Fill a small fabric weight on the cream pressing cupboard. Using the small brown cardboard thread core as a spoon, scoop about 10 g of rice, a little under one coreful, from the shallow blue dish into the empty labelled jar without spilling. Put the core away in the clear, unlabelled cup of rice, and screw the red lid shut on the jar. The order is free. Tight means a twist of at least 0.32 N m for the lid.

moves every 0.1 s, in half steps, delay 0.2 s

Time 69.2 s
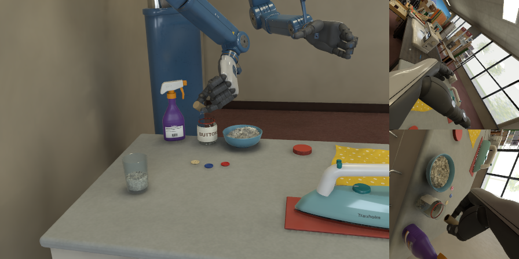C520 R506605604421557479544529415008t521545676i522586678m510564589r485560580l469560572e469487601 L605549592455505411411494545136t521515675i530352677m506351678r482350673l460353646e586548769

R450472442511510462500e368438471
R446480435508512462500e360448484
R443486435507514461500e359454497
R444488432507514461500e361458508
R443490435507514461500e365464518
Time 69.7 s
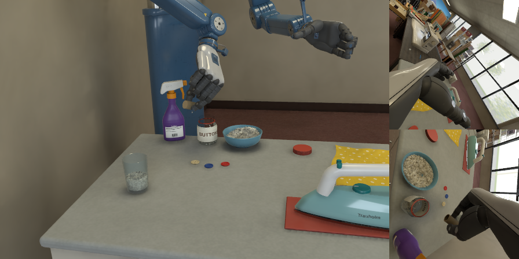C520 R495599590443582492546523414008t521545676i522586678m510564589r485560580l469560572e432470592 L604548592455505411411494545136t521515675i530352677m506351678r482350673l460353646e586547769

R445490434507514461500e372466525
R443492435507514461500e379472533
R444492432505514459500e389474537
R442494434505514459500e396478541
R442494434505514459500e411480540
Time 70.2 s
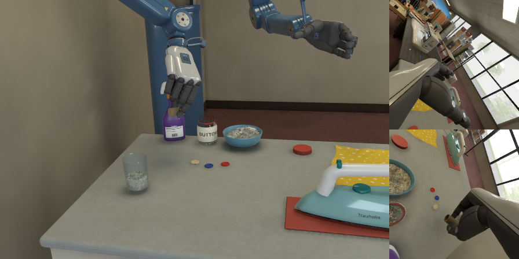C520 R484598575469595501543515411008t521545676i522586678m510564589r485560580l469560572e406463597 L604548592455505411411494545136t521515675i530352677m506351678r482350673l460353646e586547769

R442496436505514459500
R443494435505514459500
R442496434504514460500
R442494434504514460500
R443496435504514460500
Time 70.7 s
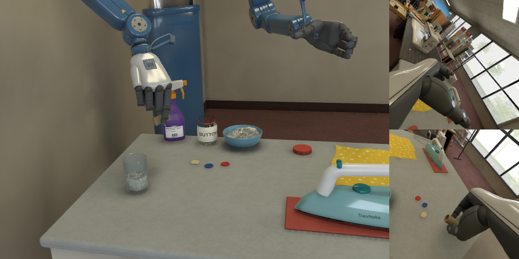C520 R472598559502600509536507407008t521545676i522586678m510564589r485560580l469560572e384458608 L604548591455505411411494545136t521515675i530352677m506351678r482350673l460353646e586547769

R445496436505514462500
R450498445504512466500
R459496454502510470500
R463498461502510473500
R461496460503510475500
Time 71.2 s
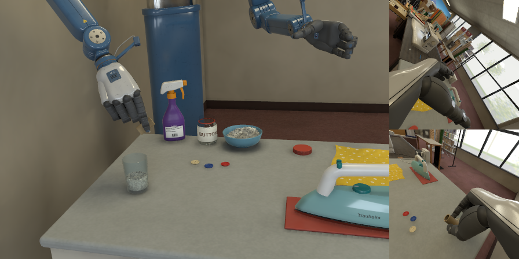C520 R461598544533594512528502404008t521545676i522586678m510564589r485560580l469560572e374460616 L604548591455506411411494545136t521515675i530352677m506351678r482350673l460353646e586547769

R461498460503510475500
R463498455502510473500
R456502451502512470500
R450502442504514466500
R446502438505514462500
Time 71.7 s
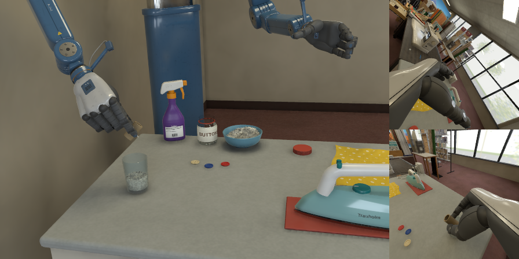C520 R453598533553584512521500402008t521545676i522586678m510564589r485560580l469560572e371470622 L604548592455505411411494545136t521515675i530352677m506351678r482350673l460353646e586547769

R450500442504514463500
R468500464502510476500
R489498488
hold
hold
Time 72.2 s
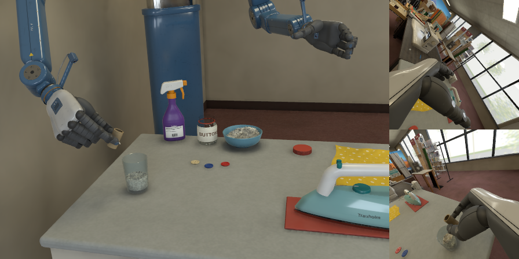C520 R442598520575566509512500401008t521545676i522586678m510564589r485560580l469560572e379484623 L604549591455506411411494545136t521515675i530352677m506351678r482350673l460353646e586547769

hold
hold
hold
R503496500
hold
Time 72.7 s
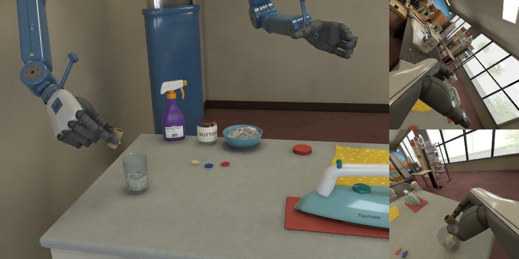C520 R443598520574566508511500401008t521545676i522586678m510564589r485560580l469560572e378484623 L604548592455505411411494545136t521515675i530352677m506351678r482350673l460353646e586547769

hold
hold
R519508517
R537520531
R550530538
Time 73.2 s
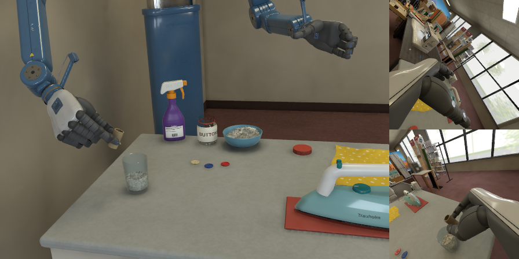C520 R444598520574567508511500401008t521545676i522586678m510564589r485560580l469560572e378484623 L604548592455505411411494545136t521515675i530352677m506351678r482350673l460353646e586547769

R545528532500502500500
R535528525
R522528517
R512530510
R507526504t502519495i503481494r500501499
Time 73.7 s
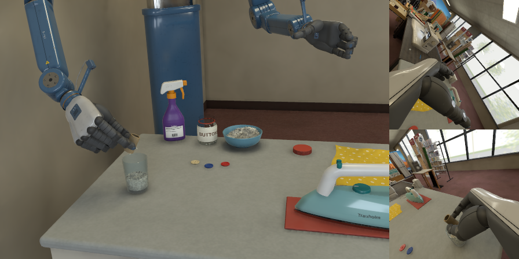C520 R453605526574567508511500401008t521545676i522586678m510564589r485560580l469560572e379488625 L604548591455505411411494545136t521515675i530352677m506351678r482350673l460353646e586547769

R503516503t500506498i501493498
Rt500499500i500501500r500499500
Rr500499500
hold
Rt500499500i500500499
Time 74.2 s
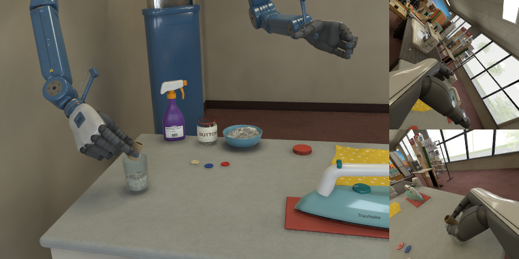C520 R454610527574566508511500401011t521543676i522588679m510564589r486560580l469560572e383493625 L604548591455505411411494545136t521515675i530352677m506351678r482350673l460353646e586547769

Rt500497500i499502500
Rt500493500i499508500m500498504r500499502l501498503
Rt501490500i500511500m500499506r500499505l500498505
Rt500494500i500507499m499499511r500499505l501497508
R501496504t500498500m499499509r500498509l500499505
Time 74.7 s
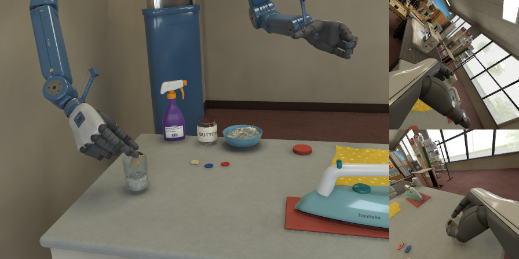C520 R454610527574566508511500401018t521538676i521593678m510563591r486559581l469558574e383493625 L604548592455505411411494545136t521515675i530352677m506351678r482350673l460353646e586547769

Rt500501500m499501506r500499507l500500504
R501492504t500499500i500502500m500500503r500499506l501500502
R501474504t500495500i500505500m500500503r500500503l501500502
R501452504t500491500i500508500m500500503r500500502l501500502
R498436504t500489500i500510500m500500503l500500502
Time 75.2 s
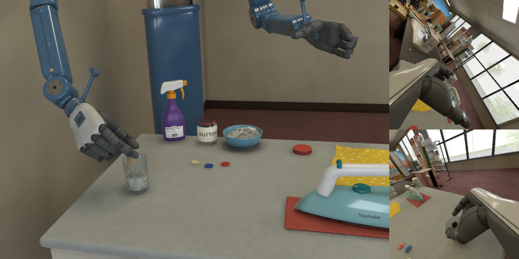C520 R454610527574566508511500401026t521534676i522600678m509562602r486557592l469557581e383493625 L604548591455505411411494545136t521515675i530352677m506351678r482350673l460353646e586547769

R500440506t500491500i500508500r500500501l500499502
R500460506
R501482504l501499501
hold
hold
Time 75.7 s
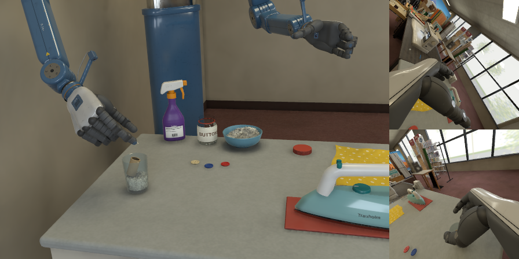C520 R454598527574567508510500401044t521521676i522611678m509562605r486557594l469556584e375484626 L604548592455505411411494545136t521515675i530352677m506351678r482350673l460353646e586547769

hold
hold
hold
hold
R501496504
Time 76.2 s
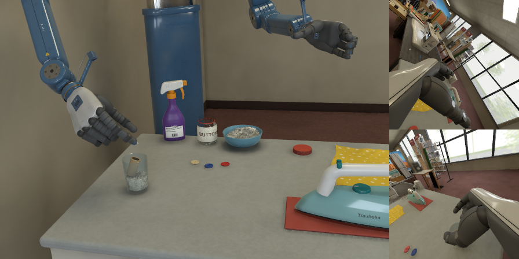C520 R454598527574566508511500401044t521521676i522612678m509562605r486557594l470556584e375484626 L604548591455505411411494545136t521515675i530352677m506351678r482350673l460353646e586547769

hold
hold
hold
hold
hold
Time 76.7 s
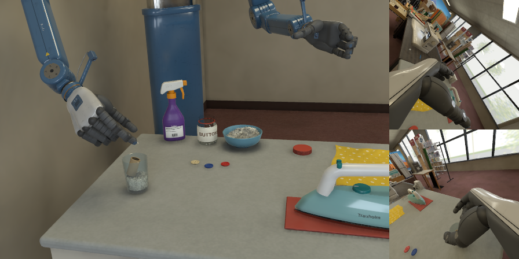C520 R454598527574566508511500401044t521521676i522612678m509562605r486557594l470556584e375484626 L604548591455505411411494545136t521515675i530352677m506351678r482350673l460353646e586547769

hold
hold
hold
hold
hold
hold
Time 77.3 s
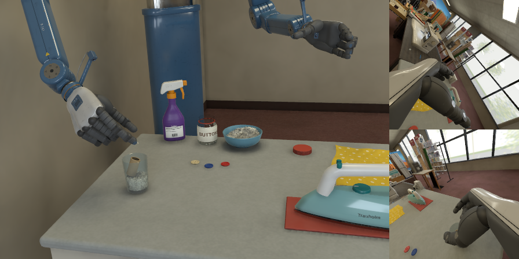C520 R454598527574566508511500401044t521521676i522612678m509562605r486557594l470556584e375484626 L604548592455505411411494545136t521515675i530352677m506351678r482350673l460353646e586547769

Li501500500m501500500r500518502l500505503
Li503500500m502500500r500555491l503538510
Li503500500m503500500r502586454l509579491
Lr504570429l510583449
Lr502531438l505549434
Lr501506471l501510454
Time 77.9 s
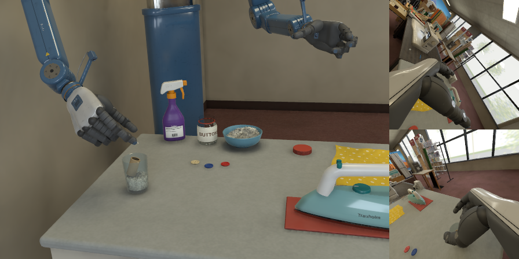C520 R454598527574566508511500401044t521521676i522612678m509562605r486557594l470556584e375484626 L604548591455505411411494545136t521515675i532352677m508351678r483411660l464397655e586547769

Li501500500r501501494l499498482
Lr501500497l500499495
Rt500498501i500504501m500500503 Lr501500497l501500497
Rt500489502i503513502m499502522 Lr500499494l501500497
Rt500476501i506526501m498523552 Lr500500497
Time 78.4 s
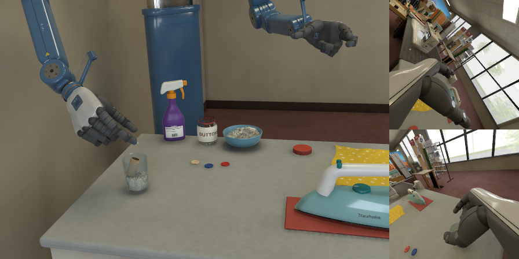C520 R454598527574566508511500401044t521521676i522612678m509562605r486557594l470556584e375484626 L604548591455505411411494545136t521516675i534352677m509351678r486444599l469445587e586547769

Rt501474500i509526500m499568566 Lr500500498
Rt500475497i509522498m501580547
Ri506511498m502554517
Rm502528500
Rm501511499
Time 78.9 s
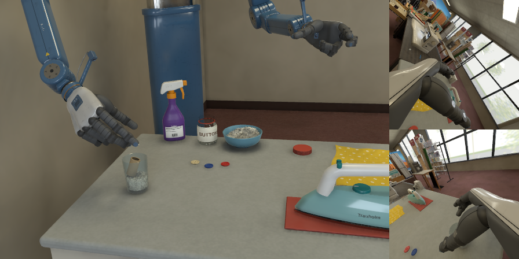C520 R454598527574566508511500401120t522491677i531644679m507622677r486557594l470556584e375484626 L604548591455505411411494545136t521516675i534352677m509351678r486443594l470445584e586547769

Rm500507500
R504496507500498500500t500506501i500496501m500497500 L500500503501500499500t500499500i500504501m500501500
R523496533501486499500t500509501i500493501m500492500 L494514500510500490500t500495501i500508501m500505500
R547494563503472497500t500512501i500490501m500489500 L487532495522500482500t500492501i500510501m500508500
R563494583503462497500t500511500i500490500m500489500 L483546491530502477500t500491501i500510500m500510500
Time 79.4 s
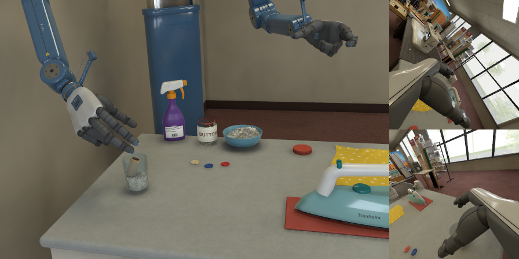C520 R454598527574566508511500401136t521486675i533647677m509648678r486557594l470556584e375484626 L604549591455506411411494545136t521515675i534353677m509351678r486443594l470445584e586547769

R566496589503460497500t500510500i500490499m500489500 L482548490532502475500t500490501i500510500m500511500
R567498591503460494500t500510500i500490499m500489500 L485546490532502472500t500490500i500510500m500511500
R569498592503460494500i500490500m500489500 L479548490532502472500t500489500i500510500m500511500e513496468
R567498591504458496500t500507500i500495500m500495500 L480548488532500472500t500489500i500510500m500510500e514496462
R566496589504458496500i500495500m500495500 L479548490532500475500t500490500i500511500m500511500e508496456
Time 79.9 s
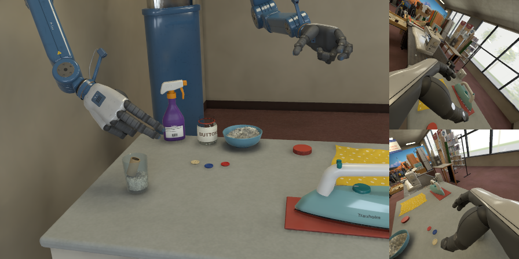C520 R468598546570564530539501408105t521503676i533630678m509631678r486557594l470556584e377482623 L600561589458534416411501545112t522501677i534370678m509366678r486443594l470445584e588547765

R569498589504458496500t500506500i500496500m500498500r500500499l500500499 L479548490532502475500t500489500i500504500m500511500
R569502589504460496500t500501500i501498500m500499500r499500500l501500500 L479546487532502475500t500497500i500504500m500505500
R566510586504462496500m500499500r499500500 L479548487533502474500t500497500m500504500e504494444
R560524581503464497500t500499500r500500501l500500501 L479548487533502474500i500501500m500501500e523486437
R555548572503466497500 L479550487532502472500t500487499i499506499m500507499r499499497l501499498e523484434
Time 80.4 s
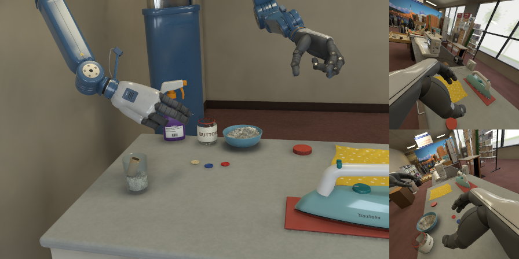C520 R484598569558561554568501426089t521512676i533622678m509623678r486557593l470556584e384483618 L596575586469563429412509547082t522486677i534382678m509382678r486443594l470445584e589546757

R551566565503470497500 L481550485532502472500t500499500i500501500m500501500r499500500l501500500e506486431
R548582562503474497500 L478552485532502475500t500501500i500499500m500499500l500500501e486488428
R543584556500476497500 L478548485532500475500r500500501e478488425
R529558539500484497500 L473550487532500475500t500501500
L476552487533502474500
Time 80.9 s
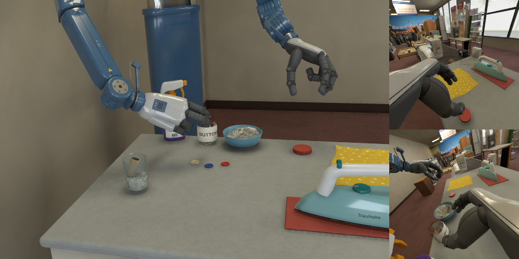C520 R497611587542558570585501447090t522511676i534622678m509622678r486557594l469556585e401495615 L591590583486585450416516551076t521482677i533385678m509385678r486443594l470445584e590543742

R498498504499500501500 L476552487533502474500
L475552485532502475500
L479554487529500481500
L489558486527500488500e471468417
L499564487524502499500e496462421
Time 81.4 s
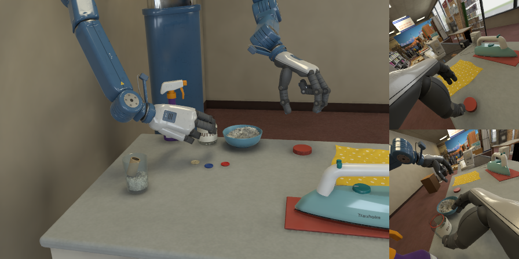C520 R500619592538557573589500454090t521511676i534622678m509622678r486557594l469556585e409502616 L586606580508597478421520558078t521483677i534384678m509384678r486443594l469445585e580539721

L507566487521502508500e516454421
L517568492518500516500e524448424
L517564492514500520500e520446425
L513540496510500516500e513460447
L506512500e502478470
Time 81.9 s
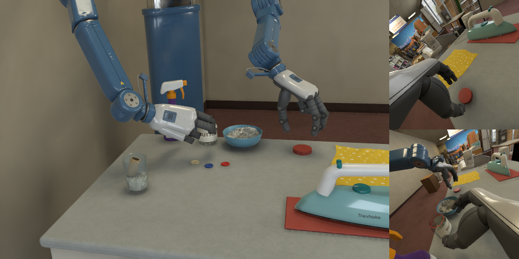C520 R500619591538557573589500454090t521511676i534622678m509622678r486557594l469556585e409502616 L586624577505600497421506561078t521483677i534384678m509384678r486443594l469445585e582529703

L498496504
hold
hold
hold
hold
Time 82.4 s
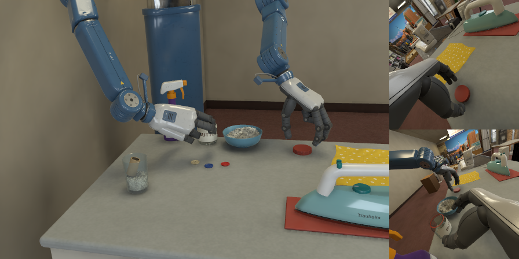C520 R500619591538557573589500454090t521511676i534622678m509622678r486557594l469556585e409502616 L587628576500600500421500561078t521483677i534384678m509384678r486443594l469445585e583527701

L500496503
L501494504
hold
hold
hold
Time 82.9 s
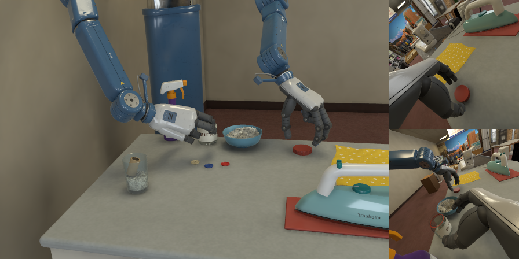C520 R500619591538557573589500454090t521511676i534622678m509622678r486557594l469556585e409502616 L587628576500600500421500561078t521483677i534384678m509384678r486443594l469445585e583527701

hold
hold
hold
hold
hold
hold
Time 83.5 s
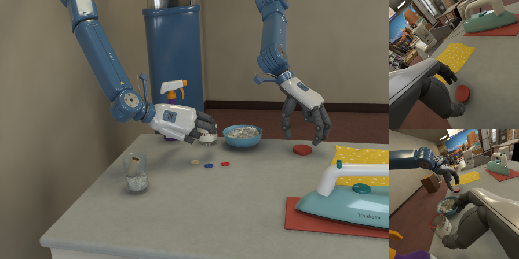C520 R500619591538557573589500454090t521511676i534622678m509622678r486557594l469556585e409502616 L587628576500600500421500561078t521483677i534384678m509384678r486443594l469445585e583527701

hold
hold
hold
hold
R503500506t500501500i500499500 L500500503
R509514519t500502500i500498500m500499500r500500499 L499508499t500497500i500501500m500501500
